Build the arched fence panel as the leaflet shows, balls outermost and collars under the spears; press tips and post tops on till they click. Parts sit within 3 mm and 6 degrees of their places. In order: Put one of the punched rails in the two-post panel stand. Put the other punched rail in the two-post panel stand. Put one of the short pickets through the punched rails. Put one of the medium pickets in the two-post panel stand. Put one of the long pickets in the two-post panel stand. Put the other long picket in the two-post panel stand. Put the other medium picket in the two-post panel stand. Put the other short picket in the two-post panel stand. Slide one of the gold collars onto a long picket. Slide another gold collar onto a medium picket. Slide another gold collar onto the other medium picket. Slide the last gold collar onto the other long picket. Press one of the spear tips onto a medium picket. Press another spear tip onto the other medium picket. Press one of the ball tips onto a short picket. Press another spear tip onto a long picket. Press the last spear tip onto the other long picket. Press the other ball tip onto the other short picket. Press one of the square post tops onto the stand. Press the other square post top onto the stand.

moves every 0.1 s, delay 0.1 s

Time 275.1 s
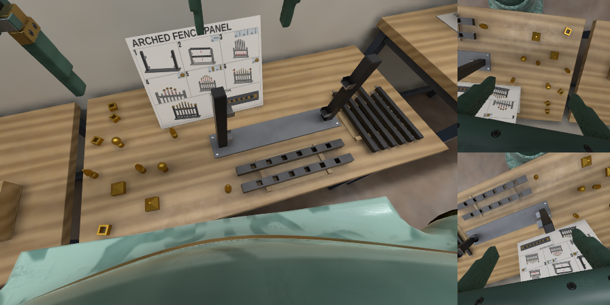C565 R508538322500600500401500484110e579489311 L438546297500600500401500484110e378506260 E492565

hold
L493507501
L481518504
L469527506
R499499499 L463533507
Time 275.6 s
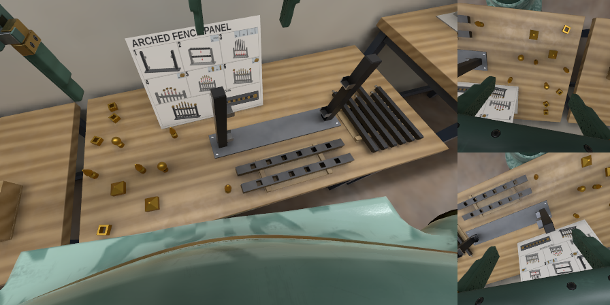C565 R508538323500600500401500484110e579489311 L433551298500600499401500485110e376509258 E492565

L461536508
L461536508
L460536508
L460536509
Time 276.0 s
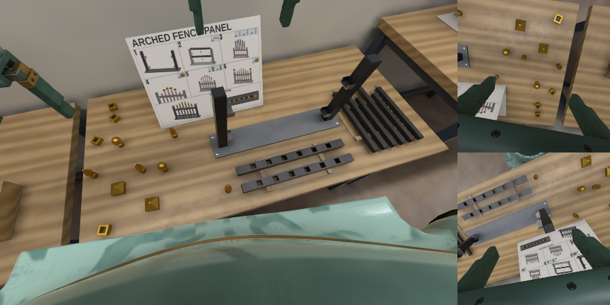C565 R508538322500600500401500484110e579489311 L416566301500600499401500485110e370522249 E492565

L462534508
L467530507
L477521505
L490509502
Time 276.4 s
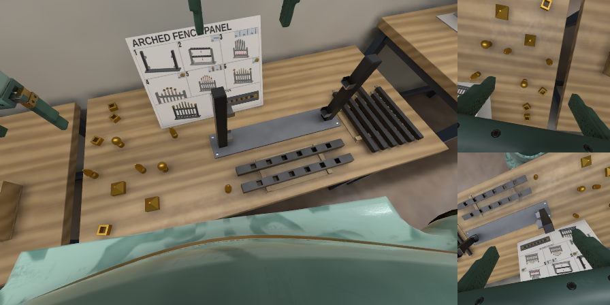C565 R508538322500600500401500484110e579489311 L401580304500600499401500485110e367529242 E492565

hold
hold
L500499500
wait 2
B499497502
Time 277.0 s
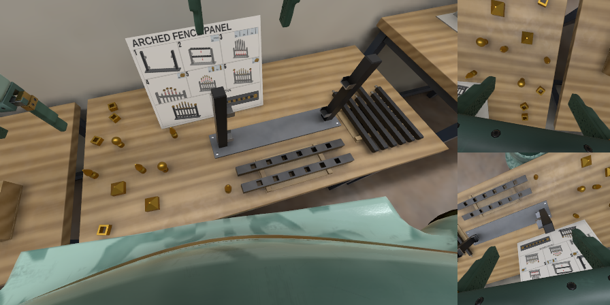C565 R508538322500600500401500484110e579489311 L400581304500600499401500485110e367530240 E492565

B496493505
B493488508
B491482511
B489477515
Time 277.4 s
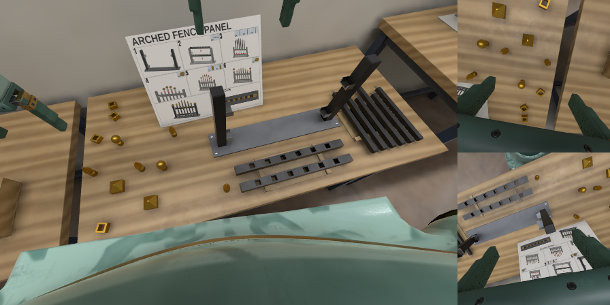C565 R508538322500600500401500484110e579489311 L400581304500600499401500485110e367530240 E492565

R502500500 B486473519
B484469521
B482464524
B480460526
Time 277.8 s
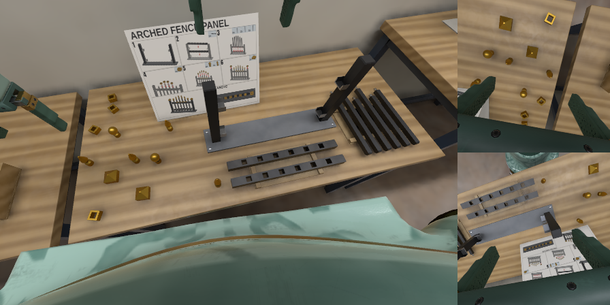C565 R508538323500600500401500484110e579489311 L400581304500600499401500485110e367530240 E492565

B478457528
B477455530
B476452532
B475450533
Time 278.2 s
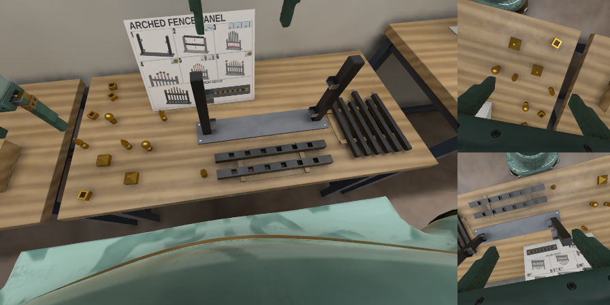C565 R508538323500600500401500484110e579489311 L400581304500600499401500485110e367530240 E492565

B475448535
B474447535
B474446535
B474446535
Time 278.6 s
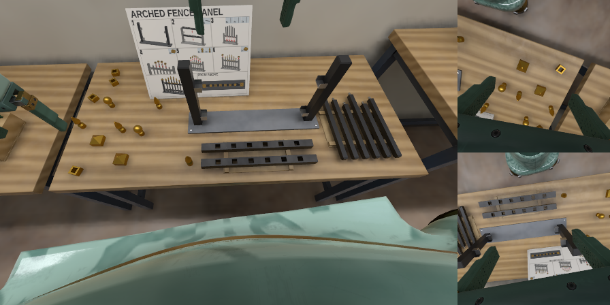C565 R508538323500600500401500484110e579489311 L400581304500600499401500485110e367530240 E492565

B474447535
B474449534
B475450533
B476452532
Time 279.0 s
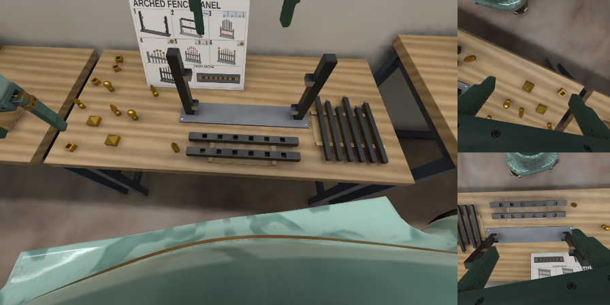C565 R508538323500600500401500484110e579489311 L400581304500600499401499485110e367530241 E492565

B477454531
B479457528
B481461526
B482465524
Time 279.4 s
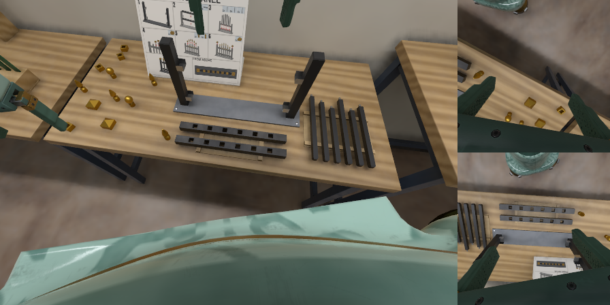C565 R508538323500600500401500484110e579489311 L400581304500600499401499485110e367530241 E492565

B484469521
B486473517
B489478514
B491483512
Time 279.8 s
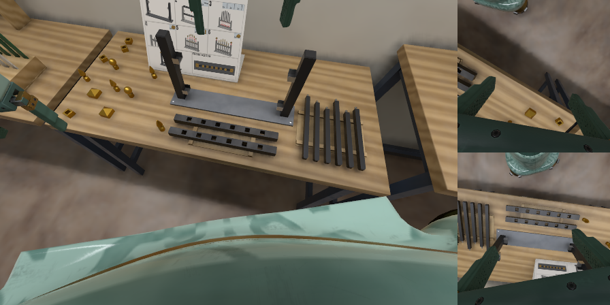C565 R508538323500600500401500484110e579489311 L400581304500600499401499485110e367530241 E492565

B494488509
B496493505
hold
hold
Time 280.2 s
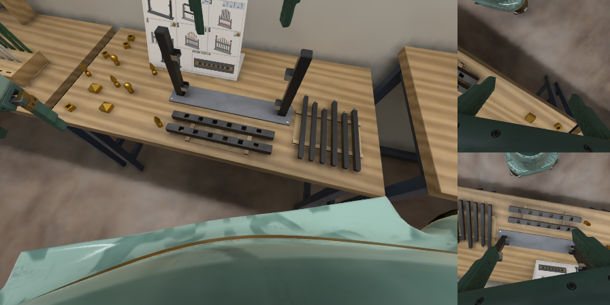C565 R508538323500600500401500484110e579489311 L400581304500600499401499485110e367530241 E492565

hold
R500501500 L500501500
R501507500e500509504 L501507500e499512502
R500517501e500519507 L500516500e499523503
